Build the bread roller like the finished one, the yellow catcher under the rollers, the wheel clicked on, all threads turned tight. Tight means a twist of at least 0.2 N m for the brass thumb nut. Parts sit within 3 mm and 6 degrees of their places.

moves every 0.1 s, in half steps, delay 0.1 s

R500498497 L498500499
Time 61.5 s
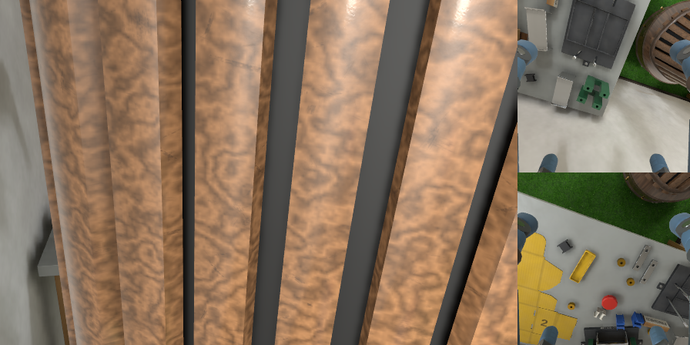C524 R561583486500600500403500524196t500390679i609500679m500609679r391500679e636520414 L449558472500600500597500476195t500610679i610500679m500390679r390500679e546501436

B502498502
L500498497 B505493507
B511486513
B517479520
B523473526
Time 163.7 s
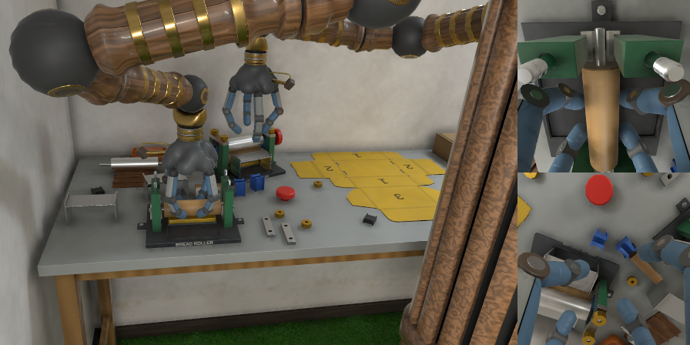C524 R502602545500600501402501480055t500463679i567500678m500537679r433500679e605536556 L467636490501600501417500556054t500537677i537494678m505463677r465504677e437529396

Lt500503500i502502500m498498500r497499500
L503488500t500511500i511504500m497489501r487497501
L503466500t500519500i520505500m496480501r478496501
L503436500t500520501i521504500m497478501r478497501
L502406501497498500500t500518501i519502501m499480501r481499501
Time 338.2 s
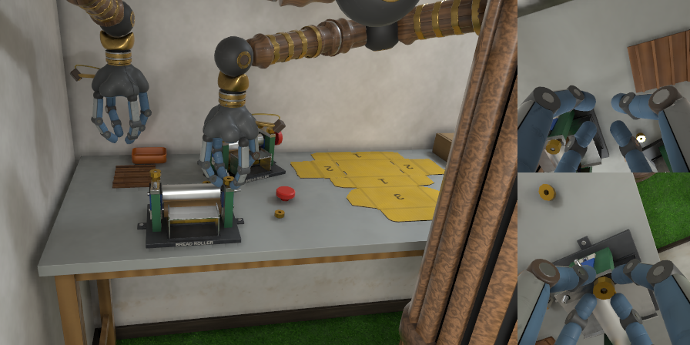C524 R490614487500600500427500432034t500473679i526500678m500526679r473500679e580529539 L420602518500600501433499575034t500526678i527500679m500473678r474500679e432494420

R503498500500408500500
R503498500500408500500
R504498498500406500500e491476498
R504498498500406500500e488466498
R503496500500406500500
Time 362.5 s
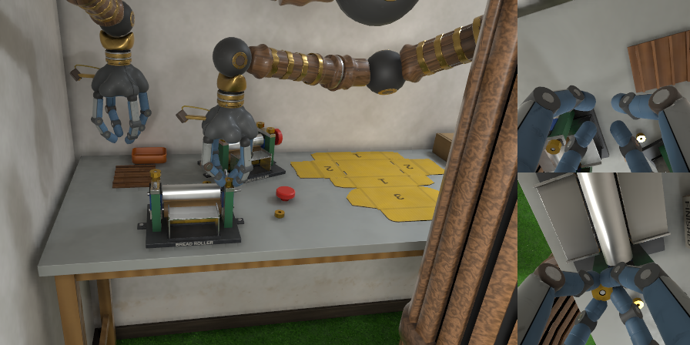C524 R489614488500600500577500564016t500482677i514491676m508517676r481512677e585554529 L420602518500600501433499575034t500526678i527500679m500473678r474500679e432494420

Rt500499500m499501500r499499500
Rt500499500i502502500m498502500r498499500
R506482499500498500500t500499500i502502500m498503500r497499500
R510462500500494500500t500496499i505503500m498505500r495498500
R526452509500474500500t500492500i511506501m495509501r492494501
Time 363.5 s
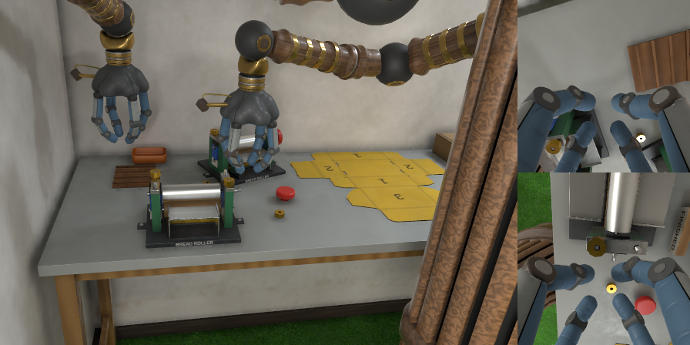C524 R503608494499600501533500595038t500471678i529498679m501529678r471502679e598552542 L420602518500600501433499575034t500526678i527500679m500473678r474500679e432494420

R565574531500424500500r500499500e561514532
R564576529500426500500i500501500e561512530
R558578527498434499500e553512520
R551580524500444497500e544514513
R537568515500458500500e531512507
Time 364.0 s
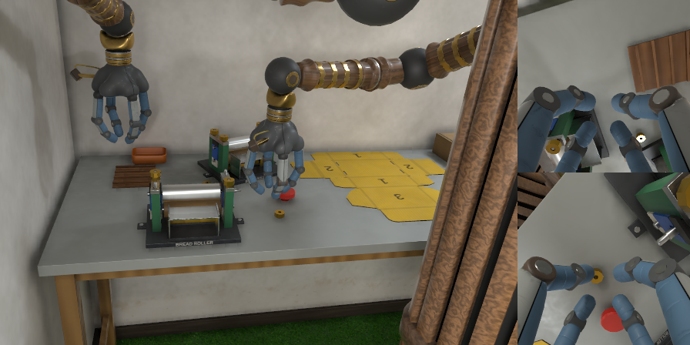C524 R519630503500600500466500594039t500471678i530500679m500529679r471501679e614556550 L420601518500600501433499575034t500526678i527500679m500473678r474500679e432494420

R524548509500474500500e517508504
R512524505500488500500
hold
R503498500
hold
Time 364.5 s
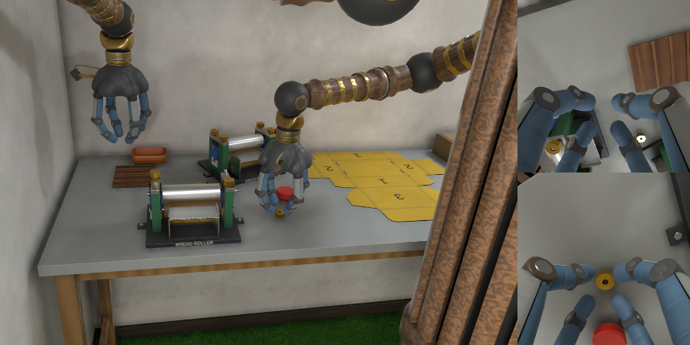C524 R524639505500600500450500587039t500471678i529500679m500529679r471501679e617557550 L420602518500600501433499575034t500526678i527500679m500473678r474500679e432494420

hold
R502502501
R499510502500498500500
R499514502
R503516500
R503516500
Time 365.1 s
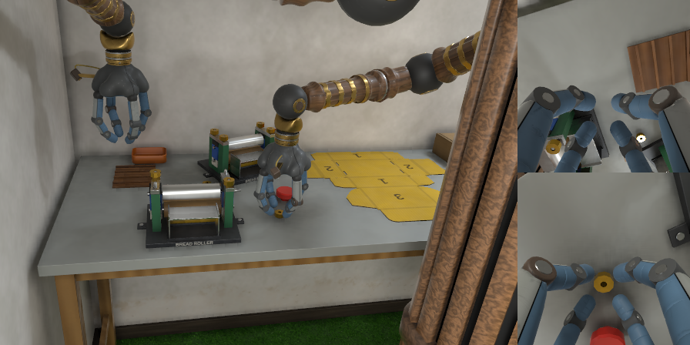C524 R523642505500600500449500586039t500471678i529500679m500529679r471501679e617558549 L420602518500600501433499575034t500526678i527500679m500473678r474500679e432494420

R503516500
hold
R503502497
hold
hold
R503498500t500501500i498500500m500498500r502499500
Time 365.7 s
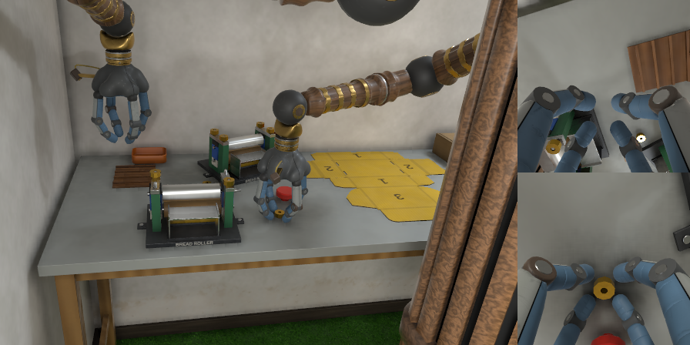C524 R523644505500600500449500586039t500471678i529500679m500529679r471501679e617559549 L420602518500600501433499575034t500526678i527500679m500473678r474500679e432494420

Rt500504500i495500500m500495500r505499500
Ri495500500
Rt500504500i495500500m500495500r505500500
Rt500504500i495500500m500495500r505500500
Rt500504500i495500500m500495500r505500500
Rt500504501i494500500m500495500r506500500
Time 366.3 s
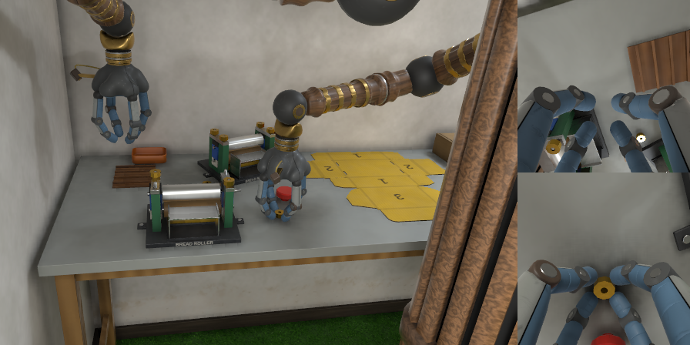C524 R523644505500600500449500586026t500477679i523500679m500523679r477500679e617559549 L420602518500600501433499575034t500526678i527500679m500473678r474500679e432494420

R501496498500498500500t500504501i497500500m500494500r506500500
R498482499500490500500t500502498i495500497m500495497r505500497
R496466499500480500500t500508494i485500491m500486491r514500491
R491450498500462500500t500514491i476500486m500477486r523501486e474456515
R484442497500444500500t500516491i475500485m500476486r525501485e466442519
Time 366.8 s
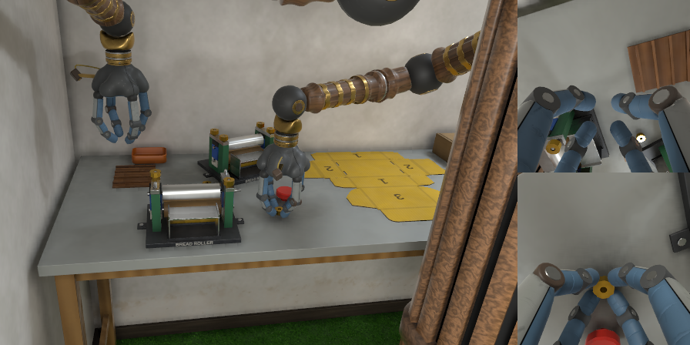C524 R522639505500600500440500580020t500479678i520500679m500519678r480499679e615554551 L420602518500600501433499575034t500526678i527500679m500473678r474500679e432494420

R480444496500430500500m501477486e462440515
R478452495500424500500e461444509
R477458497500422500500r524502485e462448505
R477464497500420500500e465454502
R478466498500420500500e467458499
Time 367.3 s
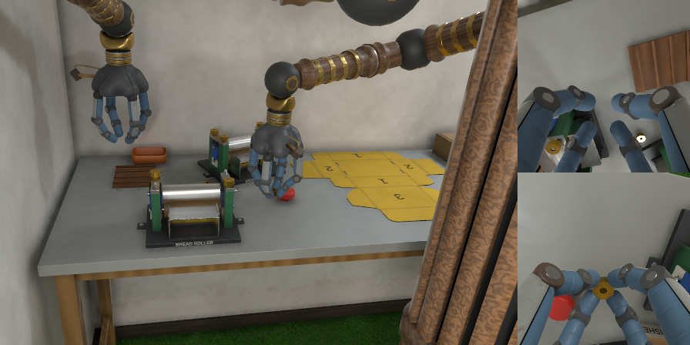C524 R516626504500600500403500523019t500480678i519500678m499519678r481499678e606539554 L420602518500600501433499575034t500526678i527500679m500473678r474500679e432494420

R478468495500420500500e468460497
R477468497500420500500e471462497
R477468497500420500500e470460496
R478468498500422500500e471462494
R478468495500422500500e471466491
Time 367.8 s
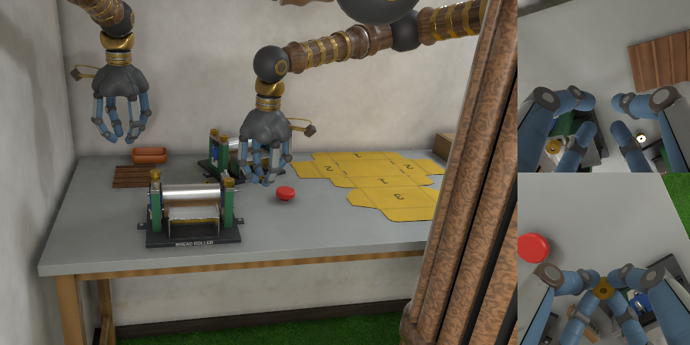C524 R509618504500600500414500449019t500480678i519500678m499519678r481499678e598528554 L420602518500600501433499575034t500526678i527500679m500473678r474500679e432494420

R477468497500420500500e474470491
R477468497500420500500e476472491
R478470495500420500500e473472488
R480472496500420500500i476498485m502477486e478476489
R480474496500420500500e476476488
